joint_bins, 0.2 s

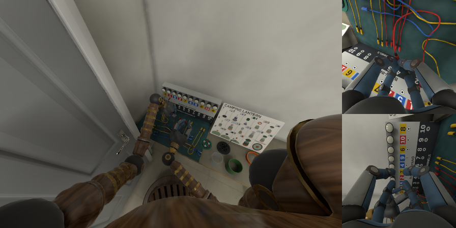R joints -16 -22 -19 110 -98 -71 -44, 514 -203 210, 79 -61 0, 43 56 -71, 35, tips 0 -27 179, 28 0 179, 0 27 179, -28 0 179. L joints -24 22 -1 87 22 -90 -40, 673 -141 132, 12 -47 -88, -34 81 -48, 0, tips 0 8 178, 14 -6 178, 1 -7 177, -10 -1 179. Torso joints 511. Base. Head -10 54. Camera 105 -14 945, 57 -11 -81, -18 -98 0

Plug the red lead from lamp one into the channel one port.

129 150 112 109 132 108 125 46 128 128 128 128 128 128 128 128 128 128 128 128 134 132 135 122 158 117 111 0 128 128 128 128 128 128 128 128 128 128 128 128 128 128 128 128 128 128
